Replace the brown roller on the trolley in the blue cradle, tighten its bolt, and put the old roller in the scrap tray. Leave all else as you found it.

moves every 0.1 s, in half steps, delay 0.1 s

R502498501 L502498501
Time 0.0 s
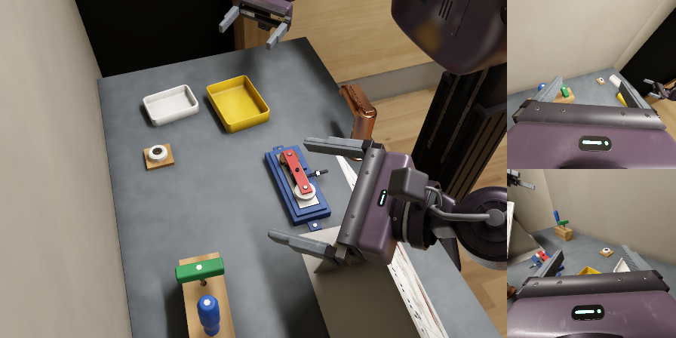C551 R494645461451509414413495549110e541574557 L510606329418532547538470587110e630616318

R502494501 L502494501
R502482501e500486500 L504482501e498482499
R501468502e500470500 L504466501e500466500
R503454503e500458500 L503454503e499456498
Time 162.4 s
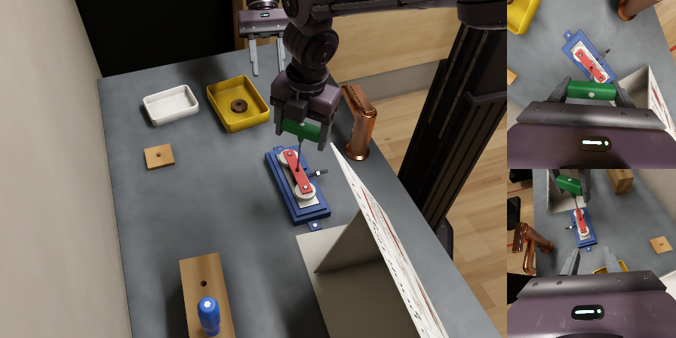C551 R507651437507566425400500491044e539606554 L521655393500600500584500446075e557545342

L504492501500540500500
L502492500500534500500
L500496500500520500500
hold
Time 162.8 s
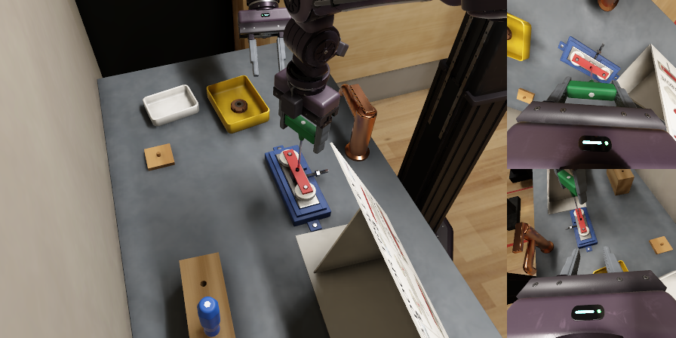C551 R507651437507566425400500491044e539606554 L521654393500600500565500424075e557543343

hold
hold
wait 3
L502500500
L502502500
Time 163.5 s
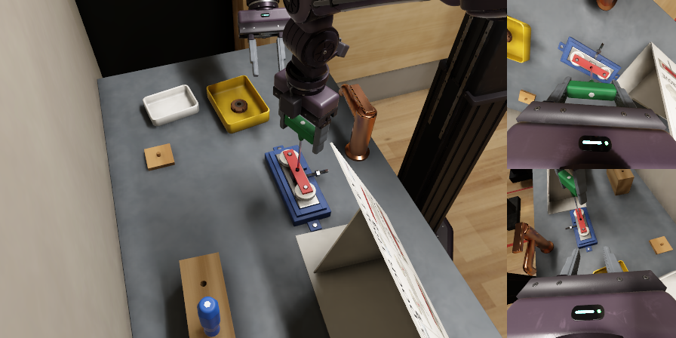C551 R507651437507566425400500491044e539606554 L521654393500600500565500424075e557543343

L502504500
L502504500
L502504500
L502506500
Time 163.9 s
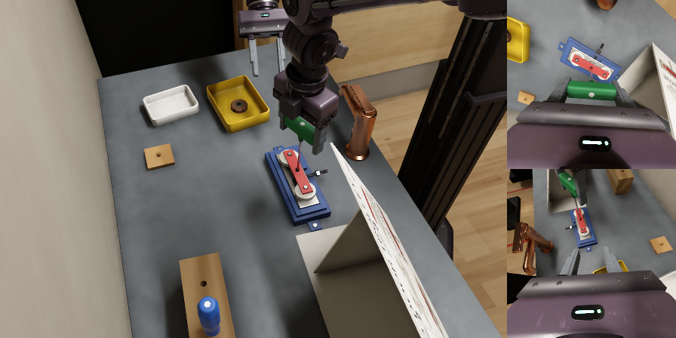C551 R507651437507566425400500491044e539606554 L521655393500600500565500424075e556543343

hold
hold
L502500500500490500500
L504496501500478500500
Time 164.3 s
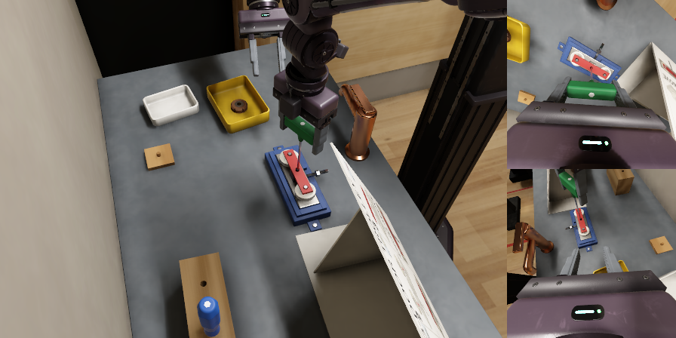C551 R507651437507566425400500491044e539606554 L521655394501600500566500425075e556544343

L504496501500466502500
L504496501500454502500
L504496501500428500500
L504498501500404500500
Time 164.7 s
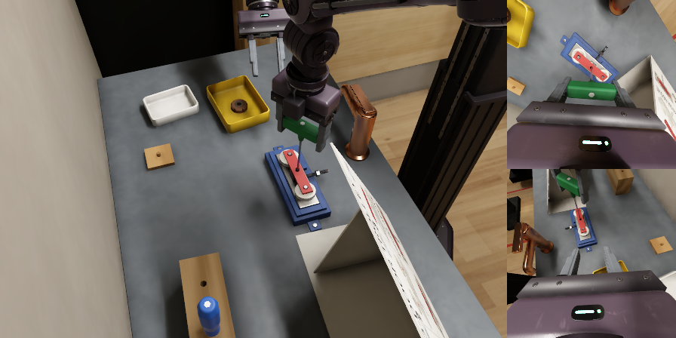C551 R507651437507566425400500491044e539606554 L521654394500600500586500449075e557546342

L502498500500394500500
L502500500500392500500e501516496
L502498500500390502500
L502498502500390502500
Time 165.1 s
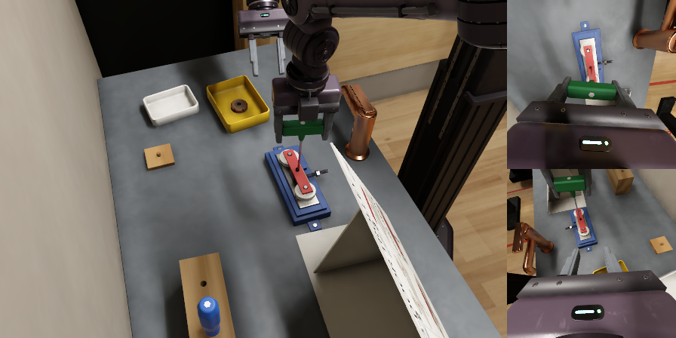C551 R507651437507566425400500491044e539606554 L521654394501600500596500526075e558550340

L504498501500390500500
L504500501500390500500e501516496
L502498500500390500500
L500498502500390502500
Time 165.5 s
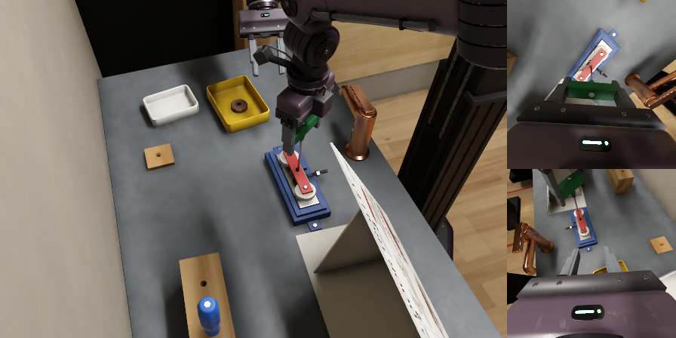C551 R507651437507566425400500491044e539605554 L522654394500600500545500589075e559554339

L502500502500390500500
L502498502500390500500e500512498
L502498500500390500500
L502498500500390500500
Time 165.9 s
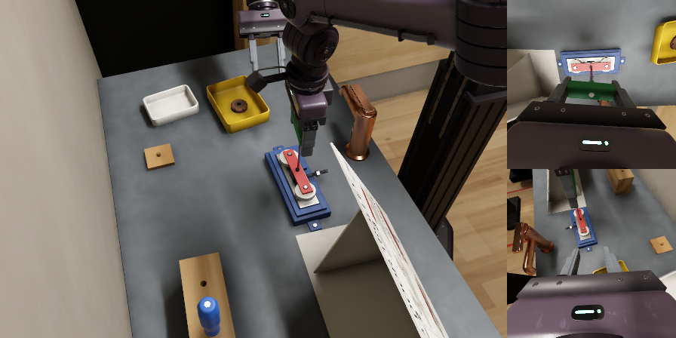C551 R507651437507566425400500491044e539606554 L521654394500600500474500597075e559557338

L500498500500390500500e500514500
L500498500500390500500e498504502
L502500500500390500500e498492502
L502500500500390500500
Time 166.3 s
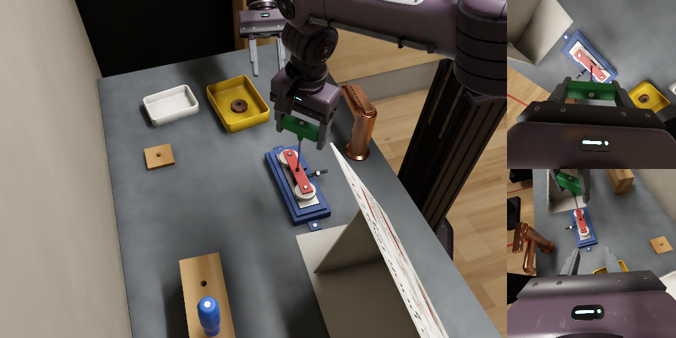C551 R507651437507566425400500491044e539605554 L521654394500600500407500536075e560558337

L502498500500390500500e500506500
Re499500496 L502496500500390500500e498496502
L502500498500390500500e495494505
L502500498500390500500
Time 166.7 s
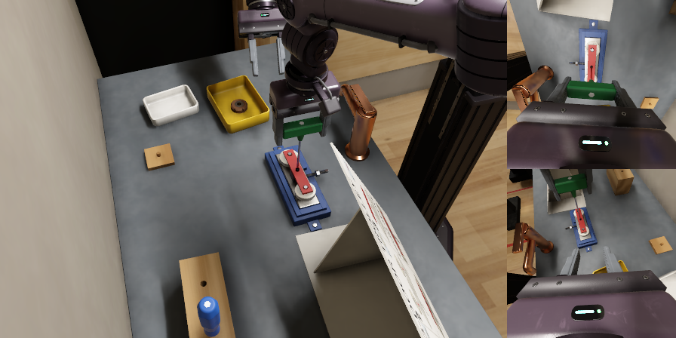C551 R507651437507566425400500491044e539606554 L521654394500600500411500455075e560558337

L502498500500390500500e500508500
L502498500500394500500e495494505
L502502500500422500500
L504504501500460500500e495496503
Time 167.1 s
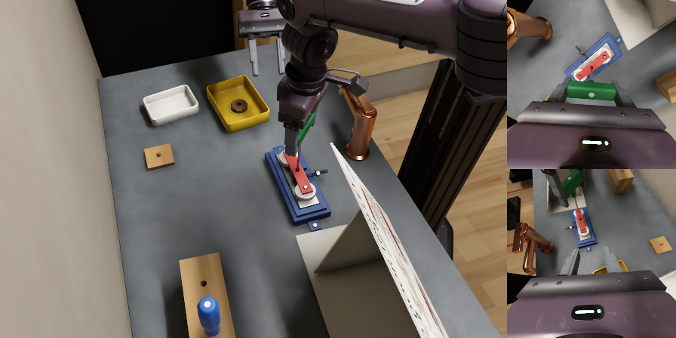C551 R507651437507566425400500491044e539606554 L521654394500600500462500407075e560558337

L502502500500522500500
L502502500500580500500
L502502502500606500500
L504498503500608500500e493484507
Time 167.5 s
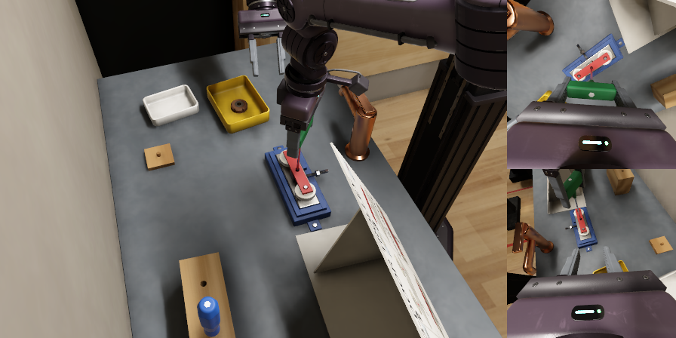C551 R507651437507566425400500491044e539606554 L521655394500600500443500418075e559557338

L504498503500608500500
L504496503500610500500
L504496503500610500500
L504496503500610500500
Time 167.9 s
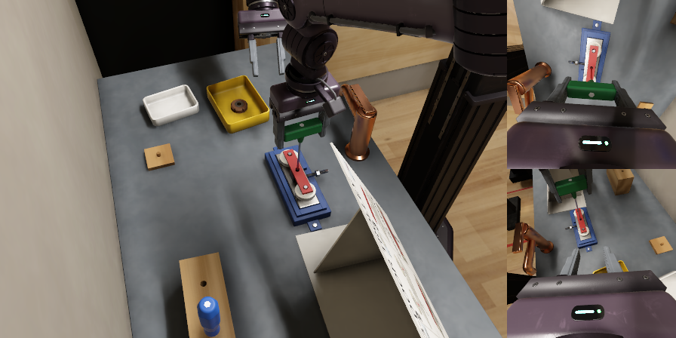C551 R507651437507566425400500491044e539606554 L521655394500600500401500486075e558554339

L504498503500610500500
L504498503500610498500
L504498501500610498500e493480509
L504498501502610498500
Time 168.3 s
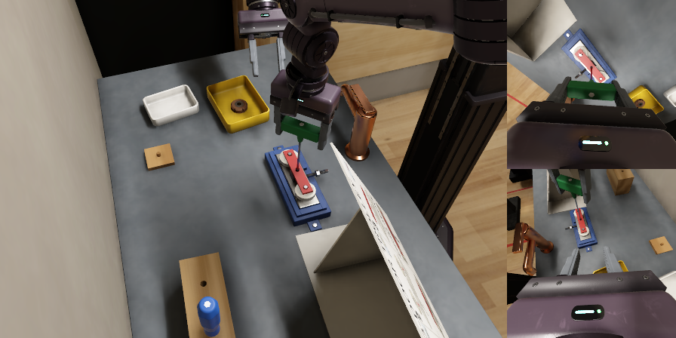C551 R507651437507566425400500491044e539606554 L521655394500600499423500564075e557550340

L504498501502610500500
L506498501500610500500e495480509
L504498503500610500500
L504498501500610498500e495492505
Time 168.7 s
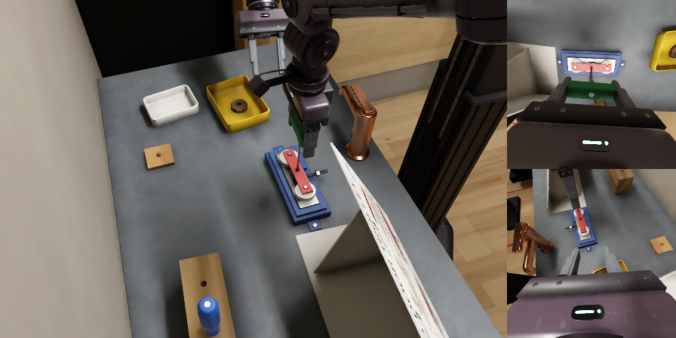C551 R507651437507566425400500491044e539606554 L521655394499600500496500600075e557546342

L504498501500610498500e498502502
L504498501500608498500
L504498501500608498500e500502498
L504498501500610498500
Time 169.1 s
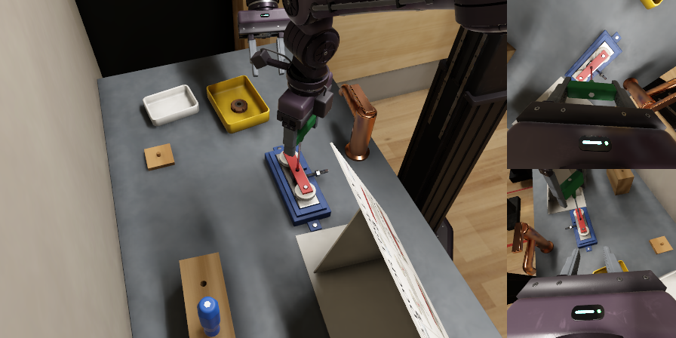C551 R507651437507566425400500491044e539606554 L521655394500600499571501570075e556546342

L504498501500610498500
L502500500500610498500e498500500
L502500500500610498500e501514494
L502502498500610498500
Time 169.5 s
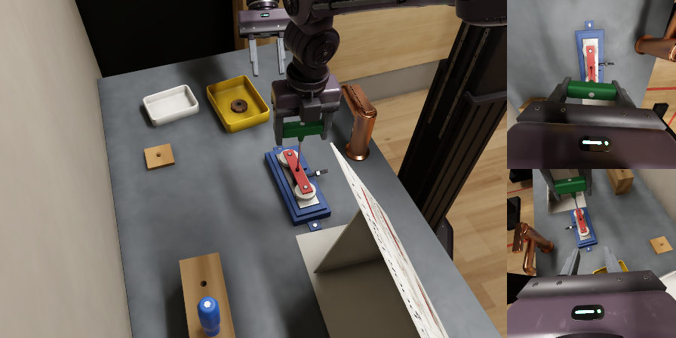C551 R507651437507566425400500491044e539606554 L521655394500600499600500505075e556545342

L502502500502610498500
L502500500500602498500
L504498501500564500500
L504498501500522500500
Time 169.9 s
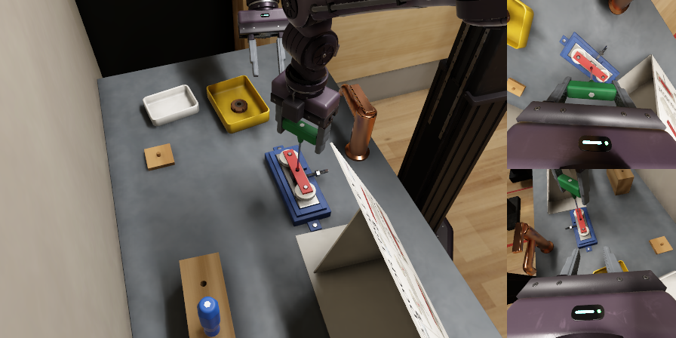C551 R507651437507566425400500491044e539606554 L521655393500600500568500427075e556544343

hold
hold
L504496501500490500500
L504496501500480500500
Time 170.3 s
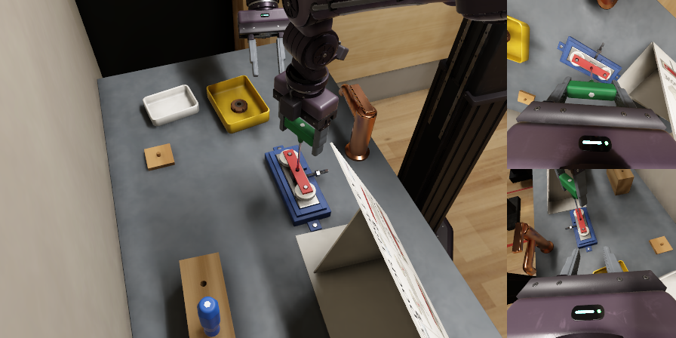C551 R507651437507566425400500491044e539606554 L521655393500600500566500425075e556544343

L504496501500468498500
L502498500500452498500
L504498501500426500500
L504498501500404500500
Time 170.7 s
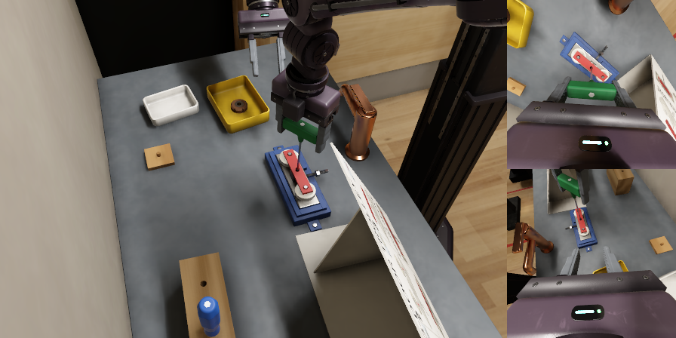C551 R507651437507566425400500491044e539606554 L521655393500600500582500443075e556545342

L504498501502394500500
L504498501502390500500e503516494
L504500501500390500500
L504498503500390498500
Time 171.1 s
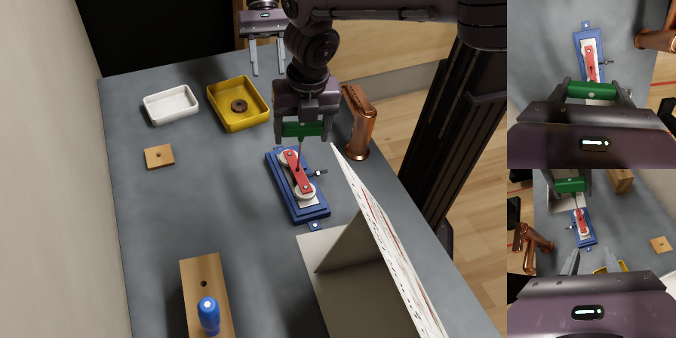C551 R507651437507566425400500491044e539606554 L521655393500600500596500527075e558550340

L504498503500390500500
L504498503500390500500e503516494
L504500503502390500500
L504500503502390500500
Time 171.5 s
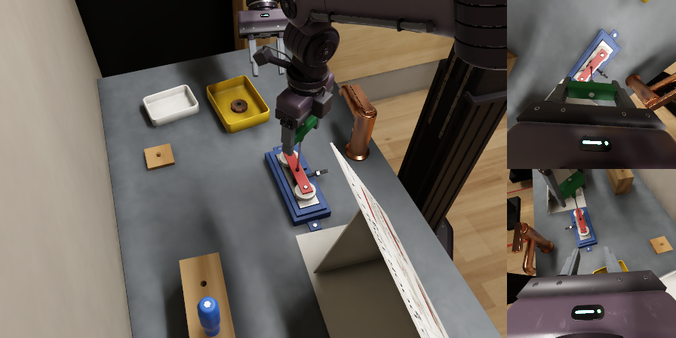C551 R507651437507566425400500491044e539606554 L521655394500600499545501589075e559554339

L504498503502390500500e503514496
L502498502502390498500
L502498502502390498500
L502498502500390500500e500514498
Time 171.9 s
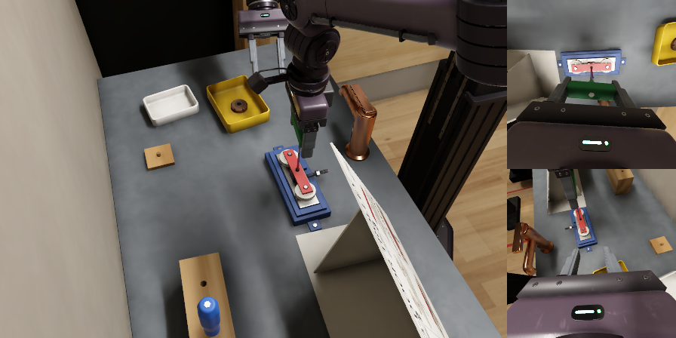C551 R507651437507566425400500491044e539606554 L521655394500600500474500596075e559557338

L502498502500390500500
L502498502502390500500
Re497500495 L502500500502390500500e498496502
L502500500502390500500
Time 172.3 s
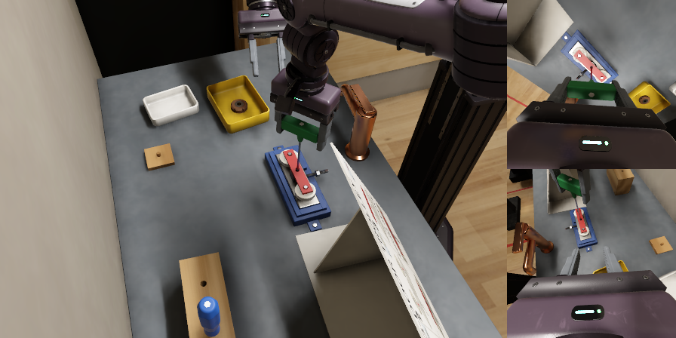C551 R507651437507566425400500491044e539606554 L521655394500600499411500545075e560560337

Re497500495 L502498500502390500500e498502502
L502498500500390500500
Re498500500 L502498500500390500500e495492503
L502498500502390500500
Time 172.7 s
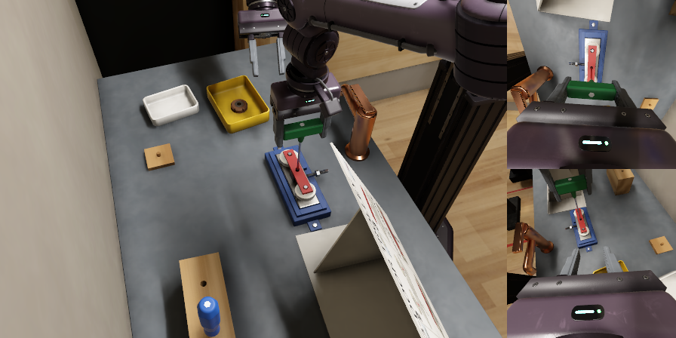C551 R507651437507566425400500491044e539606554 L521655394500600500407500464075e560560337

Re496500497 L502498500502390500500e500504500
Re496500497 L502500500502396498500e498502502
Re496500497 L502504500502422498500e493492505
L504508501500458500500
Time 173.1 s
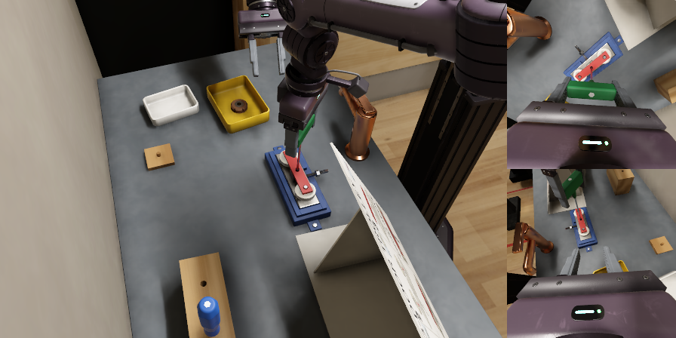C551 R507651437507566425400500491044e539605554 L521655394500600500469501405075e560559337

L504506501500516500500
L504506501500570500500
L504506501500594500500e491486509
L504506503500592500500
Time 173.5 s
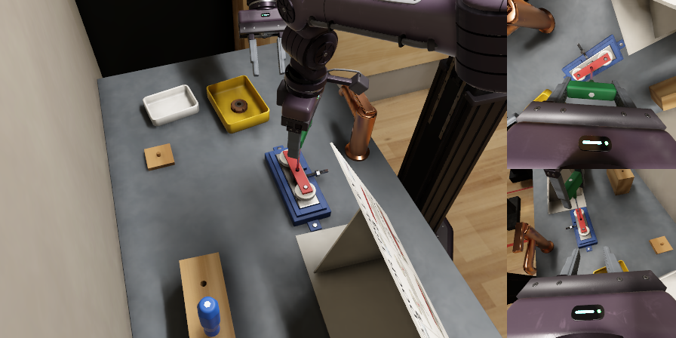C551 R508651437507566425400500491044e538605554 L521655394500600500457500410075e559558338

L504506503500560498500
L504506503500528498500
L504506501502510500500
hold
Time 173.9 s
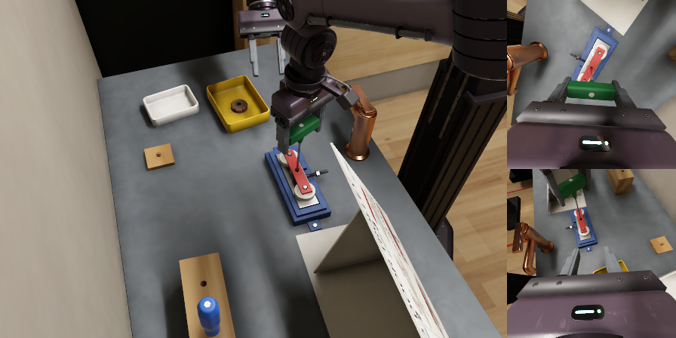C551 R507651437507566425400500491044e538605554 L521655394500600499423500437075e558556339

hold
L504506503502544500500
L504506503500588500500
L504506503500606500500e493486507
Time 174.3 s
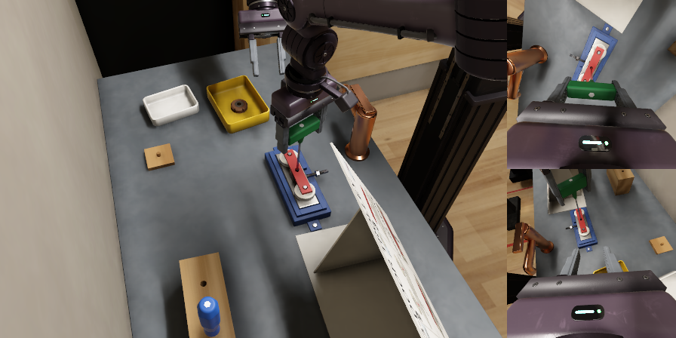C551 R508651437507566425400500491044e539605554 L521655394500600500411500455075e558555339

L504506503502606498500
L504506503502606498500
L506506503502608500500e493484509
L506506503502608500500
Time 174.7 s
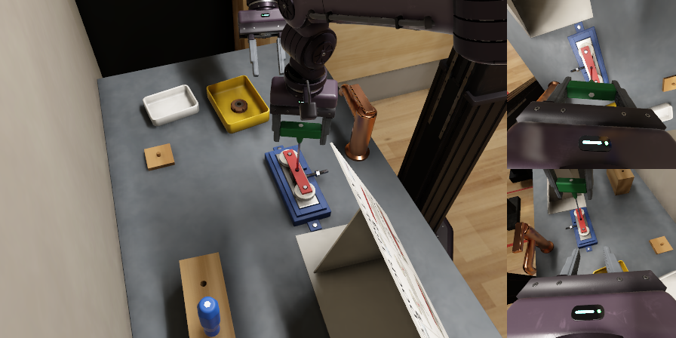C551 R507651437507566425400500491044e538606554 L521655394501600500402501521075e557552340

L506506503502612500500
L506506503500612500500
L506506503502608500500e497504504
L506506501502608498500
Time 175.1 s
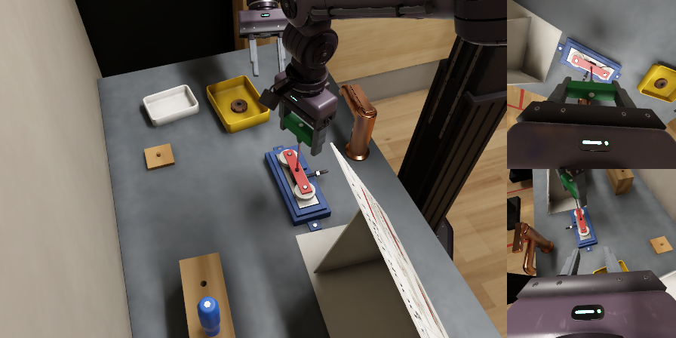C551 R507651437507566425400500491044e538605554 L521655394500600499446500584075e556548341

L506506501502608498500e500508498
L506506501502608500500
L506506501502610500500
L506506501500612498500e496508501
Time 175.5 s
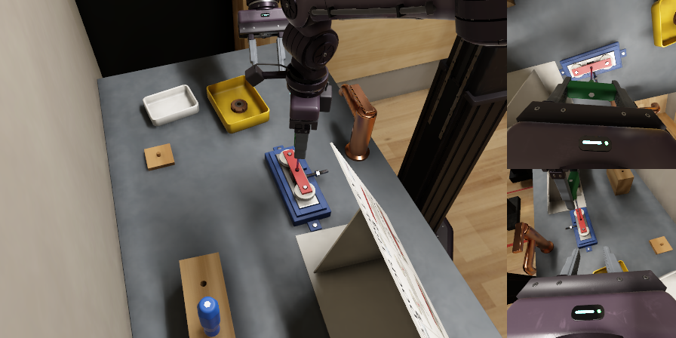C551 R507651437507566425400500491044e538605554 L521655394500600500530500596075e557548341

L504506503500602498500
L506506501500564498500e498510500
hold
L506506501
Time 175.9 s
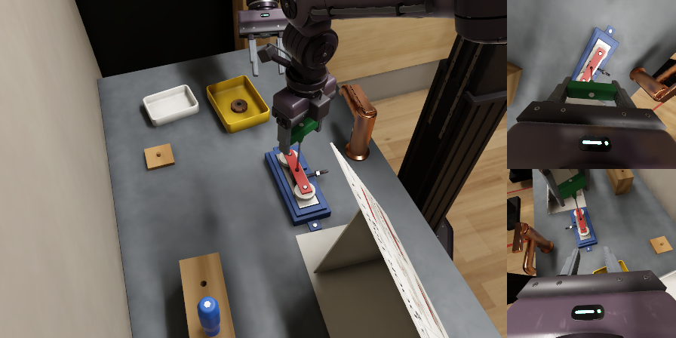C551 R507651437507566425400500491044e539605554 L521655394500600499576500565075e557548341

hold
L506506501502506498500
L506500501502518498500
L506496501500534498500
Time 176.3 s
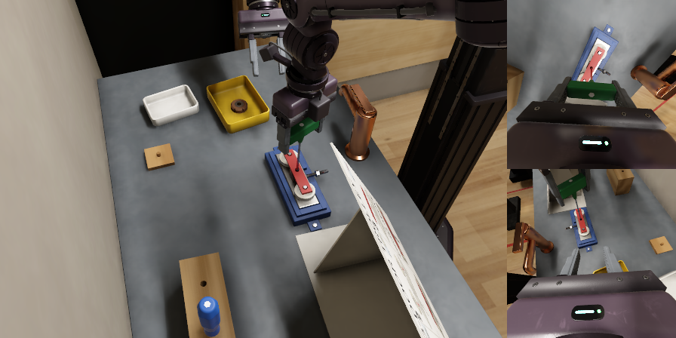C551 R507651437507566425400500491044e538605554 L521655394500600500578500562075e557549341

L506496501500562498500
L506496501500590500500
L506496503500604500500
L504496503500604498500e493494507
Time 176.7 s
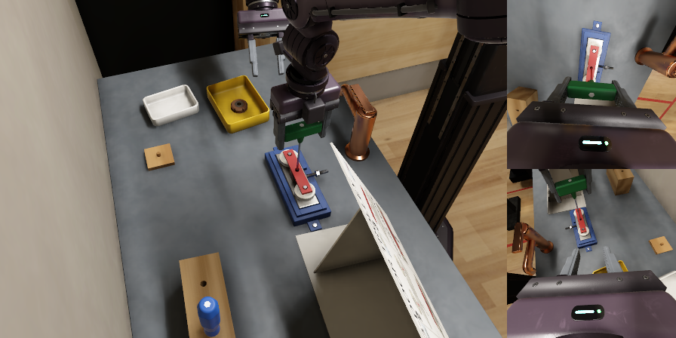C551 R507651437507566425400500491044e538605554 L521655393499600500597501526075e557547341

L502496500500598498500
L502498500500594498500
L502496500500572498500
L504494501500550498500
